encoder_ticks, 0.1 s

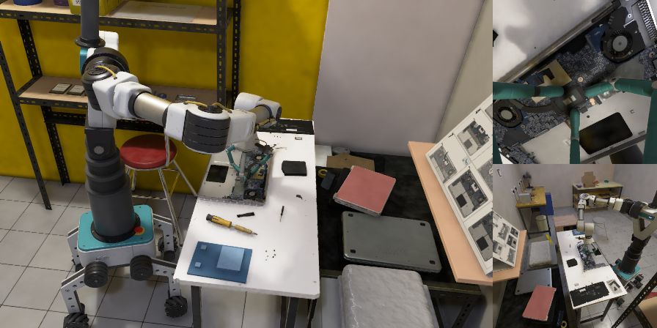R joints 108 56 -115 111 -92 71 47, 483 -217 734, 1 1 -100, -99 -11 -1, 36, tips 0 -25 167, 20 12 167, -21 12 168. Torso joints 229. Camera 183 -1361 1668, 21 78 -59, 97 -23 4
3282,2688,734,3306,1004,2858,2586,36,0,-25,167,20,12,167,-21,12,168,229

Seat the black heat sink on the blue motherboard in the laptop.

3281,2687,734,3306,1003,2858,2586,42,0,-27,167,24,13,167,-23,14,168,229
